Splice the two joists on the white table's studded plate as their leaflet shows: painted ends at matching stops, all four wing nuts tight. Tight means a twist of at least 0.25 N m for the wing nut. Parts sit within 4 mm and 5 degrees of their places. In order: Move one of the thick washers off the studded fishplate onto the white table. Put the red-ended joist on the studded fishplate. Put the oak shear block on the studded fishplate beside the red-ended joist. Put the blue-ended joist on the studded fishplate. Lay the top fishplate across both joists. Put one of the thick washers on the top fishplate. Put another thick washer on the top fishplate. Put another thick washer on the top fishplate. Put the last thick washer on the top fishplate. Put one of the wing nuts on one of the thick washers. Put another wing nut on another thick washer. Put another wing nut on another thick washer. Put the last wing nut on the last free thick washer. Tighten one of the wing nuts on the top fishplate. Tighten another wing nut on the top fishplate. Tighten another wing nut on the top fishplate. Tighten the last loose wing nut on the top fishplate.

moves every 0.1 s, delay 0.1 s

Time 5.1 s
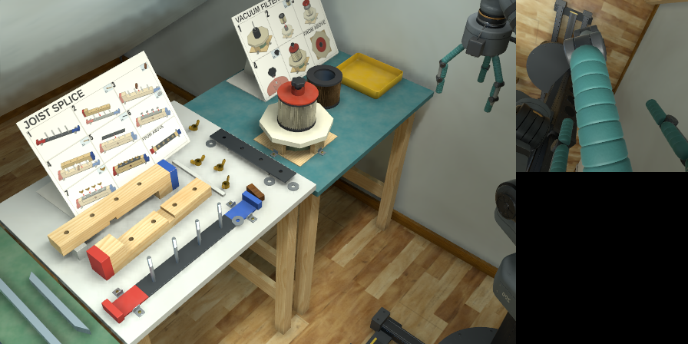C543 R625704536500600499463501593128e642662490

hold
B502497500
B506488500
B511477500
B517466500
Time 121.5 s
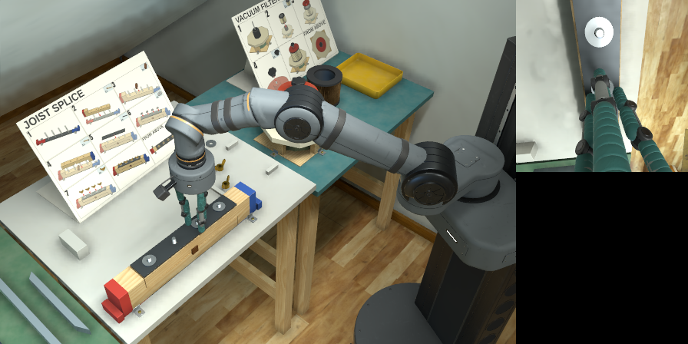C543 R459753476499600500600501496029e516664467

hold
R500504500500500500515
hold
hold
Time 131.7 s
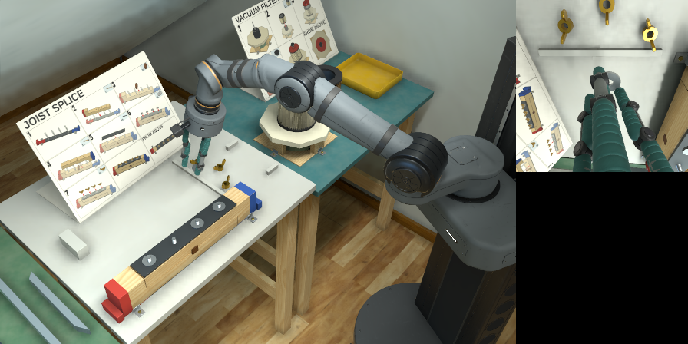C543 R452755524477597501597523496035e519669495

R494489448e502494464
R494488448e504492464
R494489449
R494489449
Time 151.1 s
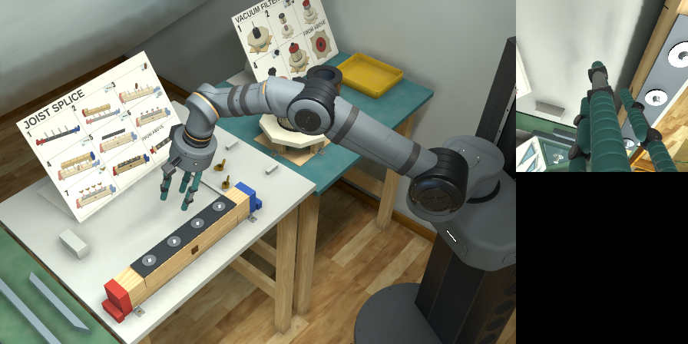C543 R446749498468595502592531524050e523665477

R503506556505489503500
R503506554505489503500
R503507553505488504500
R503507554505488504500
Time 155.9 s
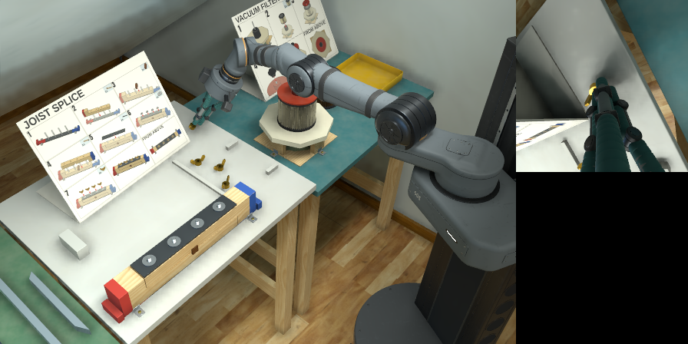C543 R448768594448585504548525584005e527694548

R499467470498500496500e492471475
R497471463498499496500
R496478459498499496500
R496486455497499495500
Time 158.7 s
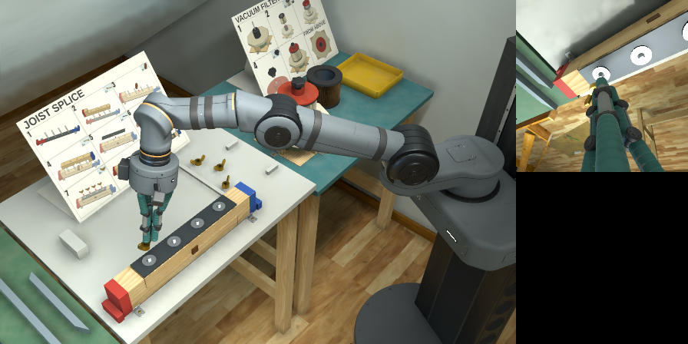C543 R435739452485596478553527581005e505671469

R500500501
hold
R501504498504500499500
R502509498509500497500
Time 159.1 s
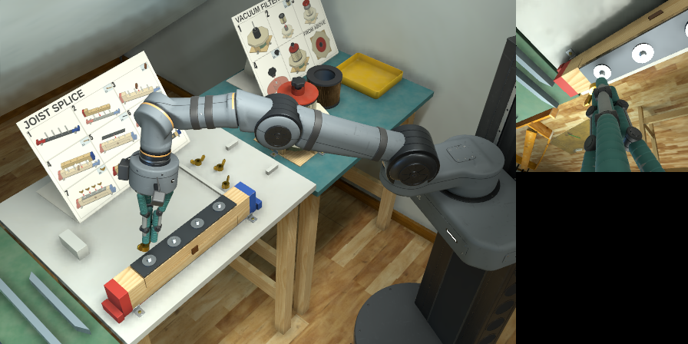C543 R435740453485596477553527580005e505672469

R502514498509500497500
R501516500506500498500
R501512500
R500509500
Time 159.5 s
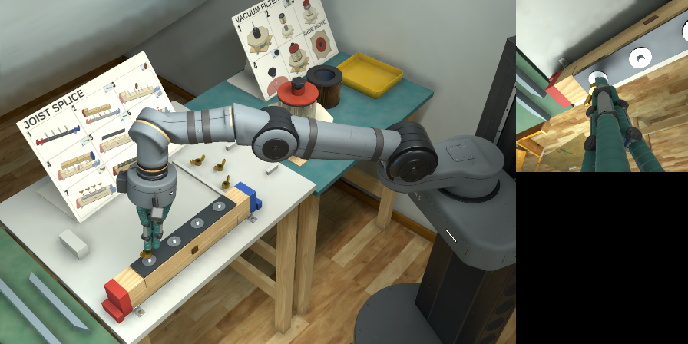C543 R436746452489599488553516583005e503677466

R500505500
hold
hold
R500503500501500499519
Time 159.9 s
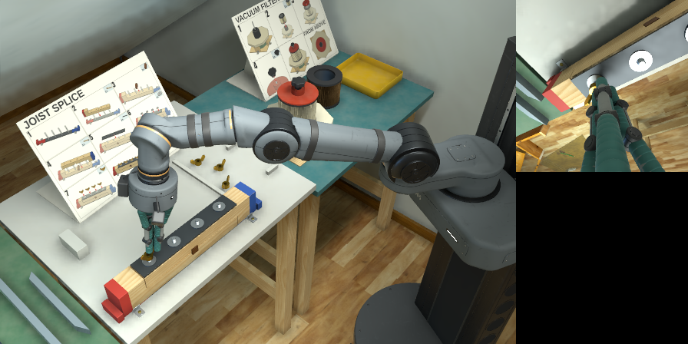C543 R436747452488599488553517583005e504677465

hold
hold
hold
hold
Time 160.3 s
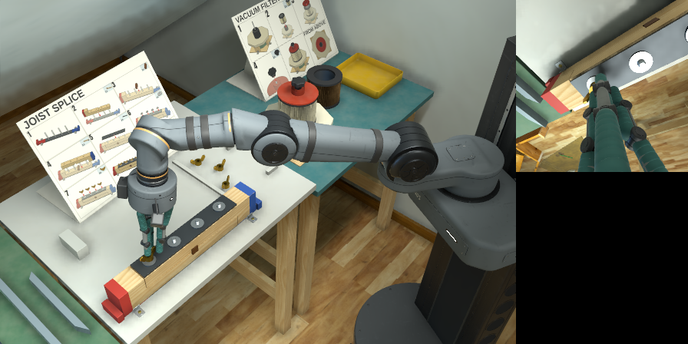C543 R436748452489599489553515583024e503678466

hold
hold
R502492501
R504482504
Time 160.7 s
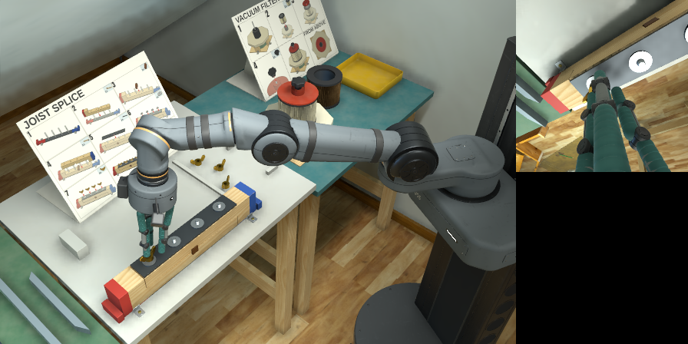C543 R436747452489599489553515583025e503677466

R507485515500498500500
R509497528501496499500e508483511
R512506540502495499500e508486514
R514510547503494499500e509486518
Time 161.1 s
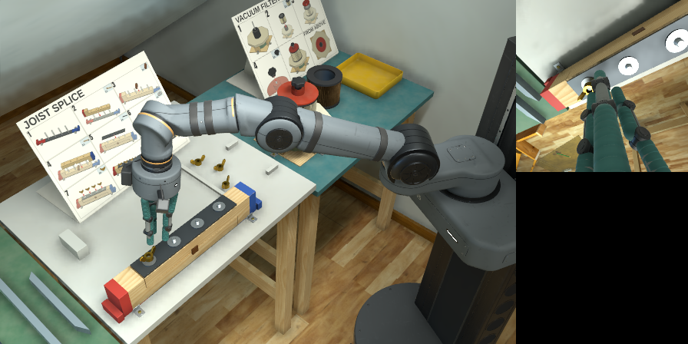C543 R439743461489599489550515585025e507669470

R517511550503494498500
R517512552503494498500
R517513552503494499500
R518513551503493498500
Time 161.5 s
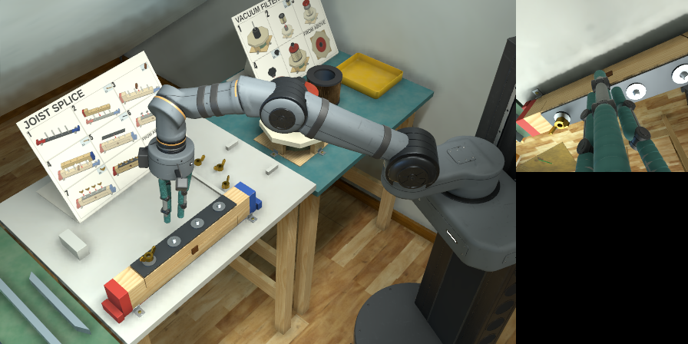C543 R446748483492599492542511590025e510665480

R517512550503493498500
R517513552502494498500
R517512552502494498500
R517512551503494498500
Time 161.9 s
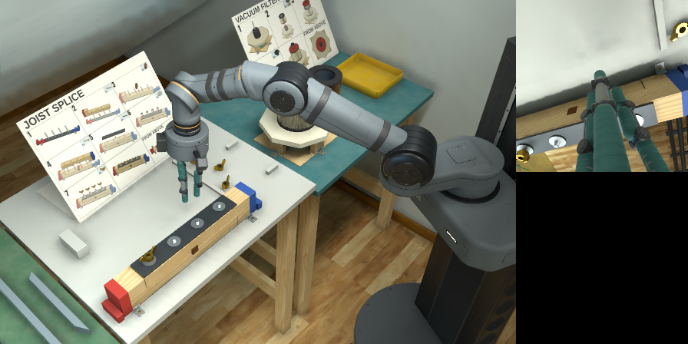C543 R454754506495600494533507594025e512665493

R517512550503494498500
R517513551502494498500
R517513552502493499500
R517512551502493499500
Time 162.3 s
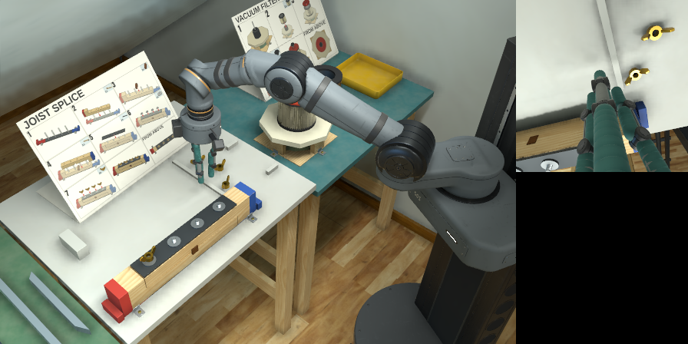C543 R461759528498600497523503597025e513668507

R515511545502494498500
R512509538502495498500
R508506524
R503502510
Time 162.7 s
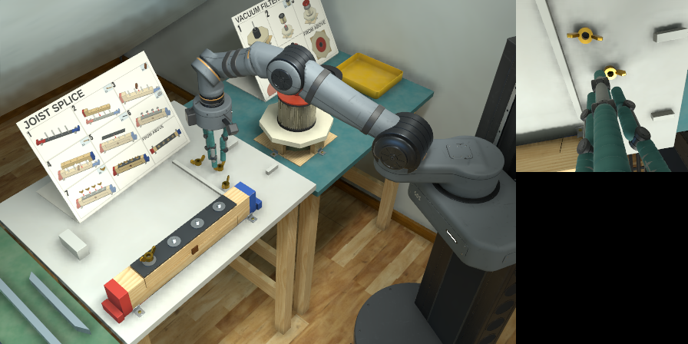C543 R467764547501600499515501599025e515672518

hold
R500500499501500500500
R500500500
R500500500500500500519
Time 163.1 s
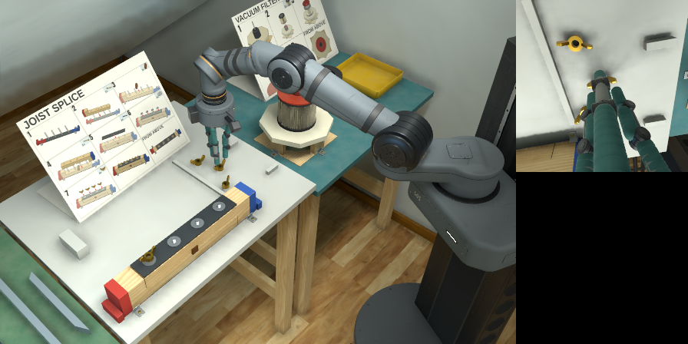C543 R467764547500600500515500599025e515672518

hold
hold
hold
hold
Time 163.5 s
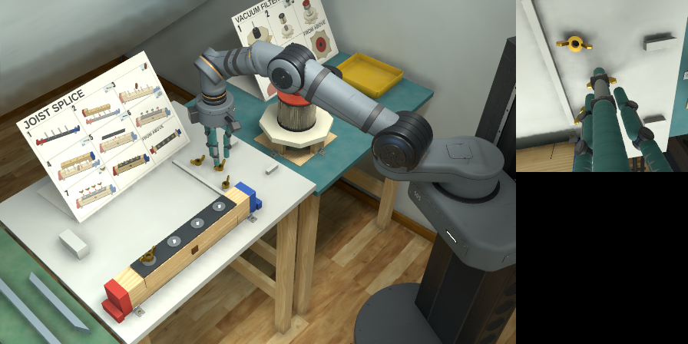C543 R467764548500600500515500599041e515672518

hold
hold
R501508499500501500500
R501518497500502500500e497513497
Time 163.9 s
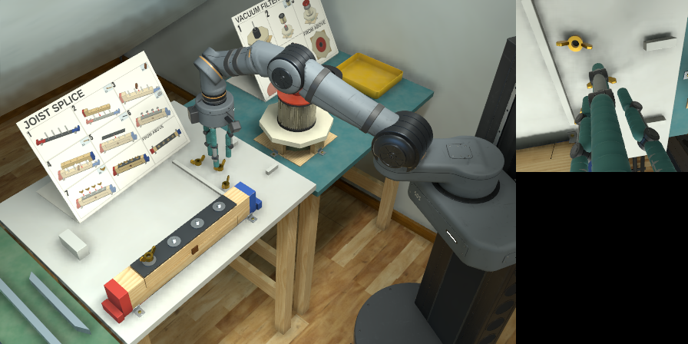C543 R467765547500600500515500599044e515673518

R501521497500502499500
R500516498
R500508500
R500503500
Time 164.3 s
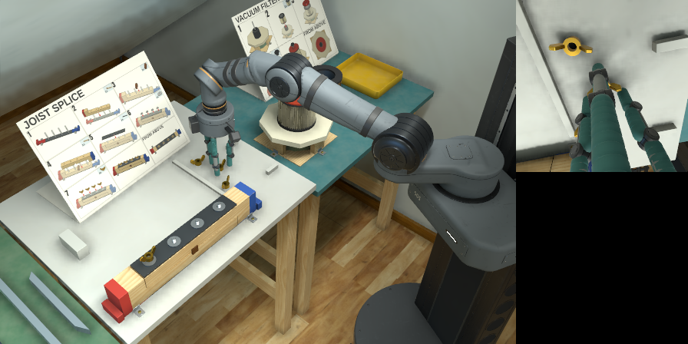C543 R468772547501600500517500599044e514678517

hold
hold
R500500500500500500466
hold
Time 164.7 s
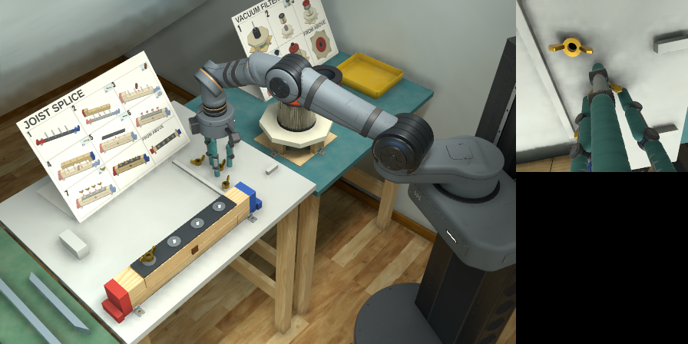C543 R468772546501600500517500599043e514678517

hold
hold
hold
hold
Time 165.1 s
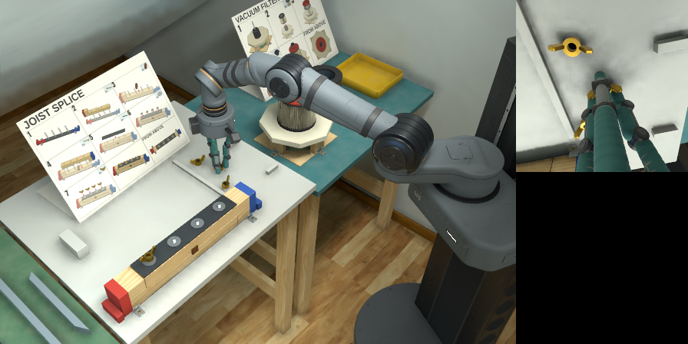C543 R468772546501600500517500599021e514678517

hold
hold
R500499500
R499493496
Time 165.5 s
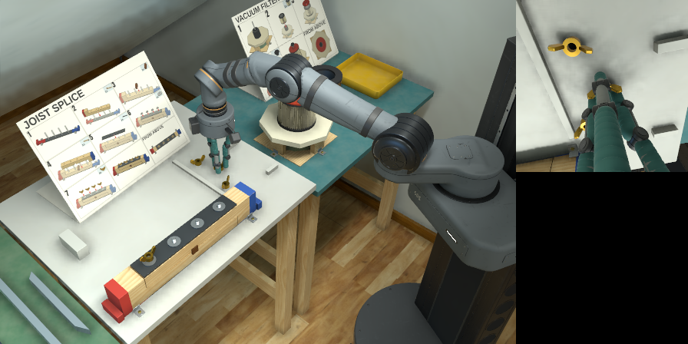C543 R468772546501600500517500599020e514678517

R497485490
R494482477
R491484465500500500500
R489486456
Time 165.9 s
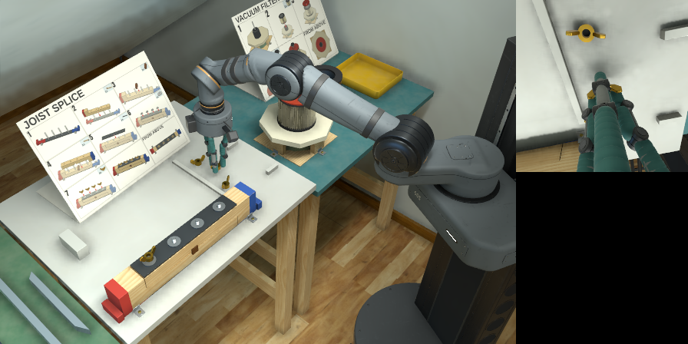C543 R465766537500600500517500599020e513672510

R488485453
R487484452
R487485452
R487485452
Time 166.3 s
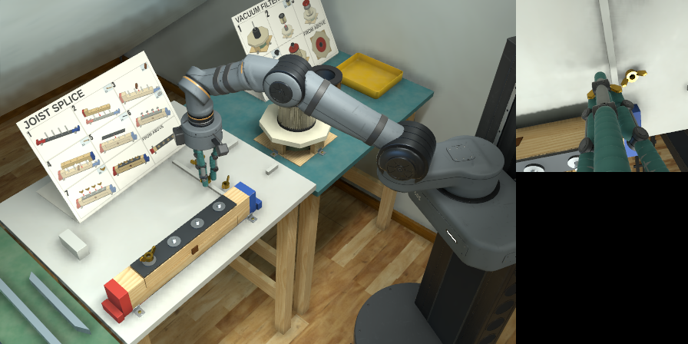C543 R460759516501600500517500599020e511667496

R487484451
R487484451
R487485453
R487485452
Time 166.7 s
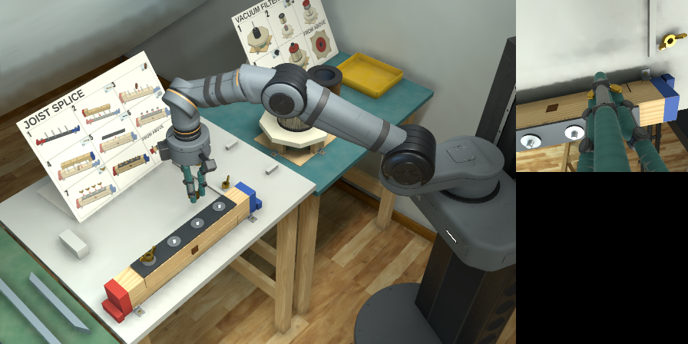C543 R454752495501600500517500599020e510664483

R487485452
R487485452500500501500
R487485452
R488486457
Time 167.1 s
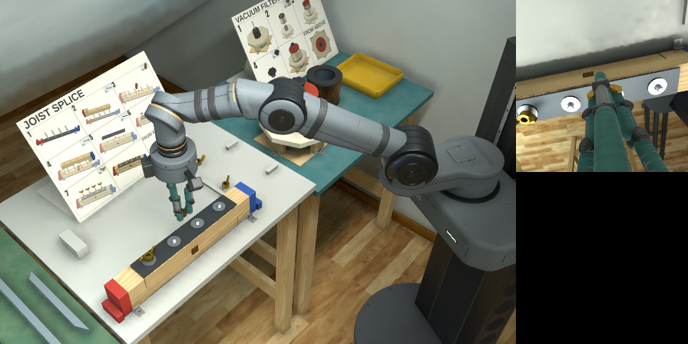C543 R449745474500600501517499599020e507666472

R490489465
R493493478
R497498492499500500500
hold
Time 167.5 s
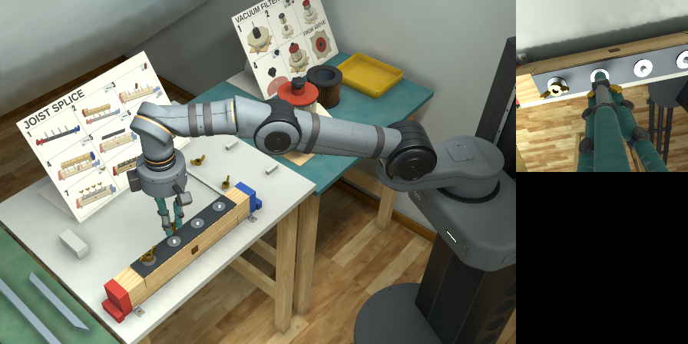C543 R446742463500600501517499599020e504674468

hold
hold
hold
hold
R501500500
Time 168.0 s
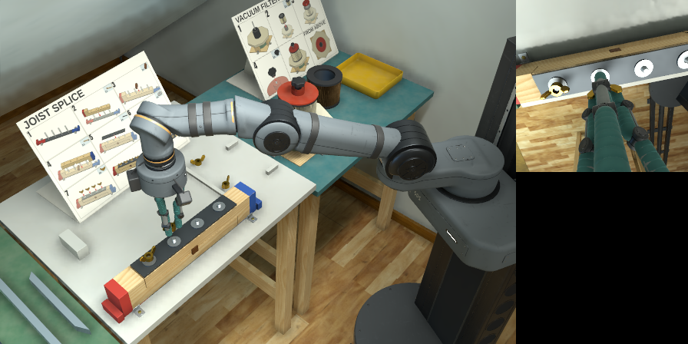C543 R446742464500600500517500599020e504674468

hold
hold
hold
R500511499
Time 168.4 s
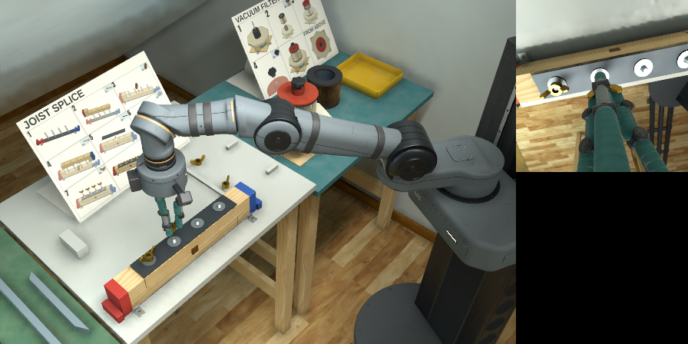C543 R446742464500600500517500599020e504673468

R501520497499500499500
R500518497
R499511499
R500507500
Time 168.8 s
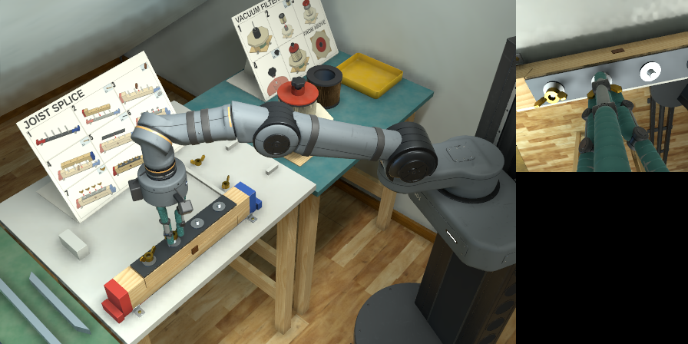C543 R446749463501600499517501599020e504674467

R500506500
hold
R499503501
hold
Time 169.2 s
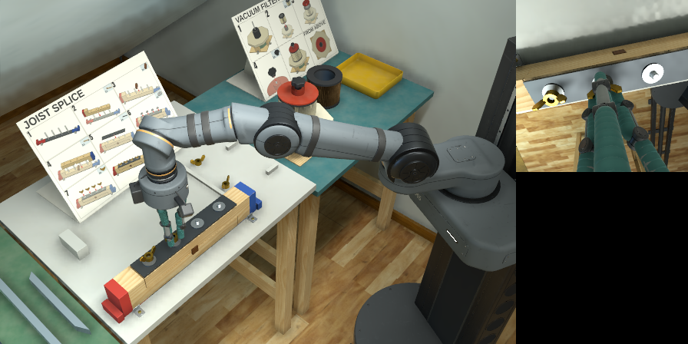C543 R446750462501600499517500598020e504674467

hold
R500503501500500500524
hold
hold
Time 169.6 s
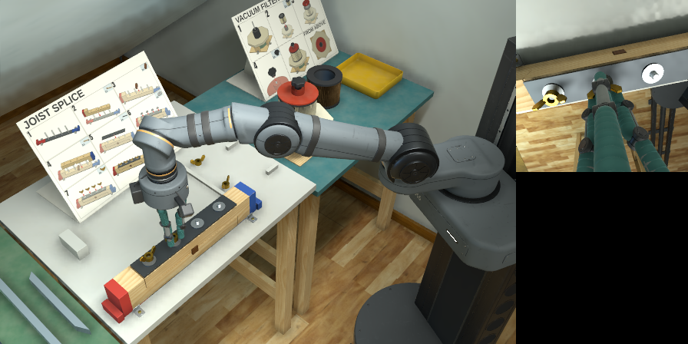C543 R446751462501600500517500599025e504674466

hold
hold
hold
R499498499
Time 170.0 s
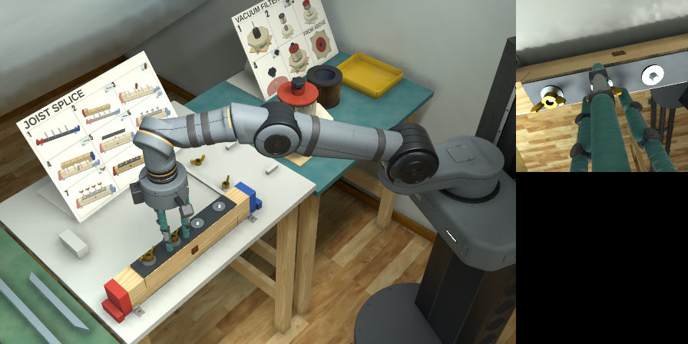C543 R446751463501600499517500598044e504674467

R500487500
R502476503
R503471512500497500500
R503474525500494501500
